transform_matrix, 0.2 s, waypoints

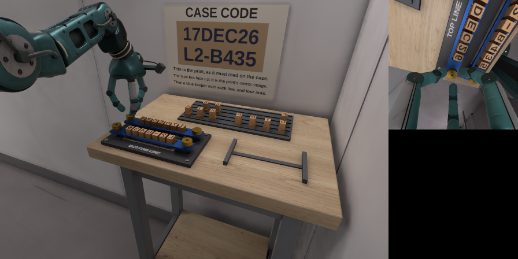R 349 359 74, -6 -1 -100, -84 -54 6, 31, tips 0 -24 152, 20 12 152, -21 12 152. Base. Camera 275 -286 354, 34 80 -50, 92 -40 -1
matrix: 0.541 -0.839 -0.065 0.349 -0.841 -0.542 -0.006 0.359 -0.030 0.058 -0.998 0.074; gripper: 0.031; thumb: 0.000 -0.024 0.152; index: 0.020 0.012 0.152; middle: -0.021 0.012 0.152
base: 0.000 0.000 0.000

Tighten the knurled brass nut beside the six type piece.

matrix: 0.685 -0.727 -0.040 0.345 -0.728 -0.684 -0.040 0.363 0.002 0.056 -0.998 0.074; thumb: 0.000 -0.023 0.152
